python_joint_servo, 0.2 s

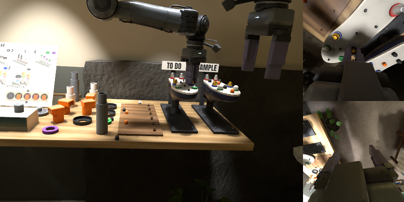R joints 20 -6 -16 82 0 -103 17, 525 -100 285, 0 0 -100, 0 -100 0, 94. L joints 13 -1 0 76 46 -88 79, 480 294 180, 0 0 -100, 81 58 0, 16. Torso joints 710. Base. Camera 239 -600 345, 10 96 -27, 99 -8 6
right.servo_j([0.341, -0.101, -0.272, 1.437, -0.007, -1.792, 0.296])
right.gripper.move(0.094)
left.servo_j([0.219, -0.024, 0.008, 1.331, 0.807, -1.543, 1.385])
left.gripper.move(0.016)
torso.move(0.710)
base.move(0.000, 0.000, 0.000)

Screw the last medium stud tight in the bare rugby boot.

right.servo_j([0.340, -0.100, -0.272, 1.438, -0.007, -1.793, 0.296])
left.servo_j([0.187, -0.008, 0.017, 1.371, 0.593, -1.558, 1.123])
left.gripper.move(0.009)
